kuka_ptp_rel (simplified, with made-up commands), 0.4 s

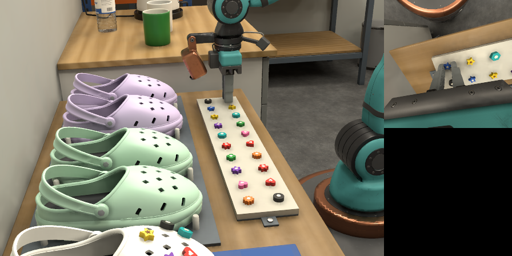R joints -20 -18 130 0 67 2, 424 133 23, 0 0 -100, -31 95 0, 16. Camera 264 1239 446, 20 -89 -41, -98 -21 -3

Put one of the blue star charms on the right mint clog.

PTP_REL {A1 -0.64, A2 -0.36, A3 -1.68, A4 0.00, A5 2.09, A6 0.88}
GRIP(0.4)
